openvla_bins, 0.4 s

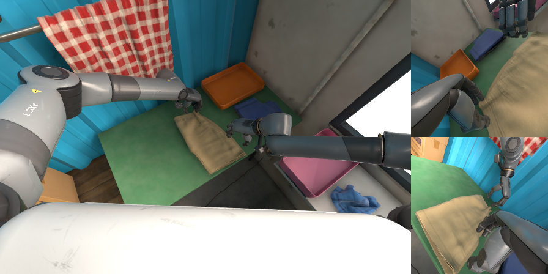R 137 8 743, -1 48 88, -77 -56 30, 56, tips 17 11 123, 27 83 125, 6 83 125, -16 83 121. L -65 -130 833, -14 50 85, -88 34 -34, 32, tips 17 -19 124, 25 -67 125, 6 -68 125, -14 -68 121. Base. Head 2 62. Camera 741, 0 -47 -88

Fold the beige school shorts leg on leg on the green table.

128 128 128 128 128 128 148 128 128 128 128 128 128 128 128 128 128 128 128 129 126 125 131 136 124 43 128 124 128 128 129 128 128 130 128 128 128 128 128 128 128 128 128
